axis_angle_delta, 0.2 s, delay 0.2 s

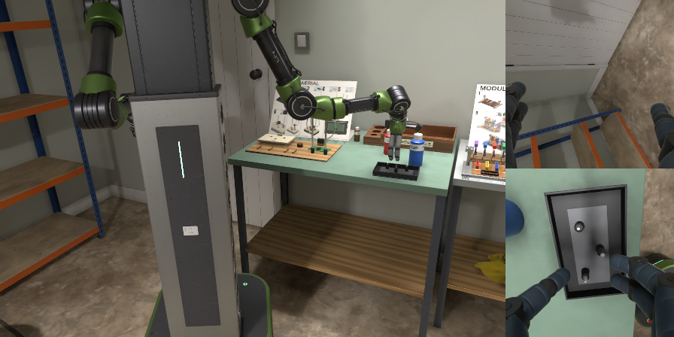R 173 -747 817, -3 1 -100, -89 45 3, 41, tips 0 -29 146, 12 29 147, -12 29 147. L 315 221 901, 87 0 -50, -50 0 -87, 126, tips 0 75 145, 12 -74 147, -12 -74 147. Base. Camera -1258 -238 1367, 93 3 -37, 1 -100 -6

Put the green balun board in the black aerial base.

right position: 6.1 3.8 0.9; rotation: 0.11 -0.46 0.88 6.4; gripper: 2.0; thumb: 0.0 1.4 -0.4; index: 0.0 -1.2 -0.2; middle: 0.0 -1.2 -0.2
left position: 0.0 0.0 0.0; thumb: 0.0 0.0 0.0; index: 0.0 0.0 0.0; middle: 0.0 0.0 0.0
base: 0.0 0.0 0.0
